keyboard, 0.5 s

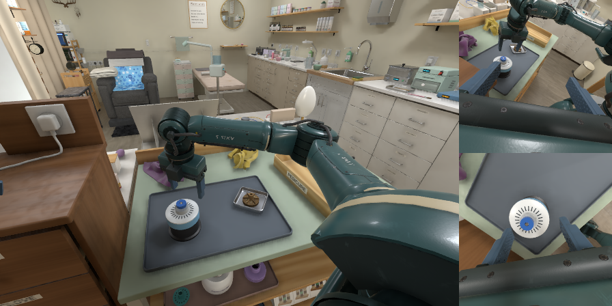R -118 380 437, 0 99 15, 92 6 -38, 77. L -300 184 171, 76 35 54, 61 -10 -79, 110. Base. Camera 1356, 0 51 86, 100 0 0

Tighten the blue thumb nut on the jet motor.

R> d54 r17 s12 i9 q17 z13
